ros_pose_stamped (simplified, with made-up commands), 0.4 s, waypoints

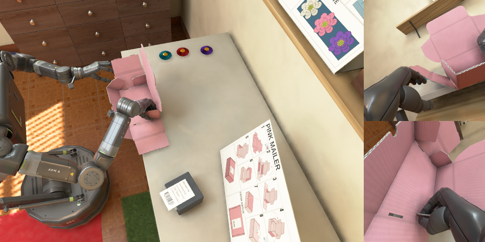R 608 -85 815, 32 -22 -92, 33 94 -11, 0, tips 13 35 124, 18 46 121, 5 48 123, -12 49 121, -27 49 109. L 489 209 831, 73 -21 -65, -68 -9 -73, 50, tips 16 -23 127, 20 -84 128, 4 -90 125, -12 -98 122, -28 -98 106. Base. Camera 514 -781 1878, 19 49 -85, 94 -35 1
right_pose: {position: {x: 0.6079, y: -0.0847, z: 0.8147}, orientation: {x: 0.156, y: 0.968, z: -0.083, w: 0.178}}
right_gripper: {position: 0.0000}
right_thumb: {thumb_x: 0.0125, thumb_y: 0.0348, thumb_z: 0.1236}
right_index: {index_x: 0.0179, index_y: 0.0457, index_z: 0.1210}
right_middle: {middle_x: 0.0050, middle_y: 0.0482, middle_z: 0.1235}
right_ring: {ring_x: -0.0118, ring_y: 0.0490, ring_z: 0.1209}
right_little: {little_x: -0.0271, little_y: 0.0494, little_z: 0.1087}
left_pose: {position: {x: 0.4887, y: 0.2094, z: 0.8314}, orientation: {x: -0.643, y: 0.642, z: -0.364, w: 0.204}}
left_gripper: {position: 0.0496}
left_thumb: {thumb_x: 0.0156, thumb_y: -0.0229, thumb_z: 0.1269}
left_index: {index_x: 0.0198, index_y: -0.0845, index_z: 0.1282}
left_middle: {middle_x: 0.0037, middle_y: -0.0905, middle_z: 0.1253}
left_ring: {ring_x: -0.0124, ring_y: -0.0979, ring_z: 0.1218}
left_little: {little_x: -0.0279, little_y: -0.0981, little_z: 0.1057}
base: {forward: 0.0000, left: 0.0000, turn_left: 0.000}

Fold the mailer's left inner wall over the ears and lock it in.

right_pose: {position: {x: 0.6054, y: -0.0880, z: 0.7933}, orientation: {x: 0.155, y: 0.970, z: -0.090, w: 0.167}}
right_thumb: {thumb_x: 0.0191, thumb_y: 0.0678, thumb_z: 0.1082}
right_index: {index_x: 0.0194, index_y: 0.0368, index_z: 0.1173}
right_middle: {middle_x: 0.0050, middle_y: 0.0437, middle_z: 0.1210}
right_ring: {ring_x: -0.0115, ring_y: 0.0470, ring_z: 0.1200}
right_little: {little_x: -0.0272, little_y: 0.0494, little_z: 0.1086}
left_pose: {position: {x: 0.4874, y: 0.1740, z: 0.8503}, orientation: {x: -0.747, y: 0.535, z: -0.338, w: 0.206}}
left_gripper: {position: 0.0575}
left_thumb: {thumb_x: 0.0149, thumb_y: -0.0089, thumb_z: 0.1243}
left_index: {index_x: 0.0211, index_y: -0.0844, index_z: 0.1234}
left_middle: {middle_x: 0.0042, middle_y: -0.0845, middle_z: 0.1250}
left_ring: {ring_x: -0.0124, ring_y: -0.0853, ring_z: 0.1218}
left_little: {little_x: -0.0281, little_y: -0.0866, little_z: 0.1089}
base: {forward: -0.0002, left: -0.0001, turn_left: 0.000}
